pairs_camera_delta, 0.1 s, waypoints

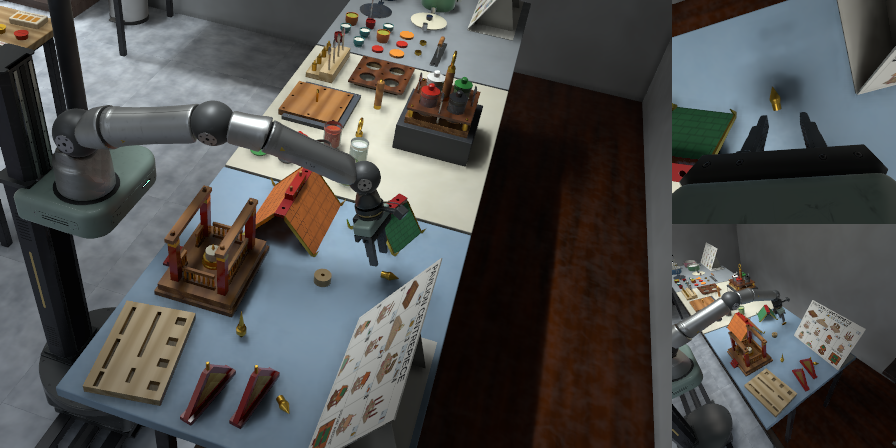R 105 76 1741, 18 82 54, -47 55 -69, 45. Base. Camera 2149, 10 -74 -66

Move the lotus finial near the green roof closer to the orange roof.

position x=+32 y=+28 z=+23 rotation rx=-0.7 ry=-3.1 rz=-5.0 | base forward=+0 left=+0 turn_left=+0.0
